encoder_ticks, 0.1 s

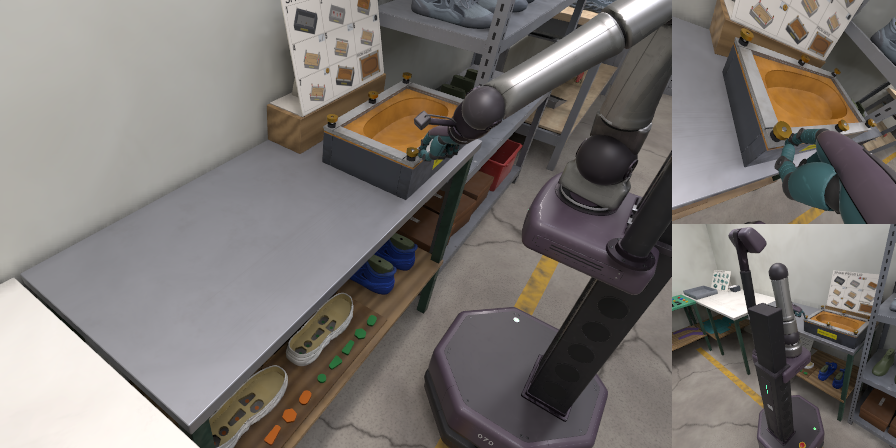R joints -76 11 -28 116 -37 63 114, 369 200 950, 1 0 -100, 70 -71 1, 0, tips 33 78 95, 24 111 121, 5 40 64, -10 38 58, -22 38 54. Torso joints 601. Base. Camera 58 1066 1509, 42 -64 -64, -81 -59 7
1178,2176,1732,3363,1632,2763,3344,0,33,78,95,24,111,121,5,40,64,-10,38,58,-22,38,54,601,0,0,2048

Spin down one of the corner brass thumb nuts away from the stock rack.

1178,2176,1732,3362,1632,2761,3341,0,33,78,95,26,105,123,5,40,64,-10,38,59,-22,38,54,601,0,0,2048
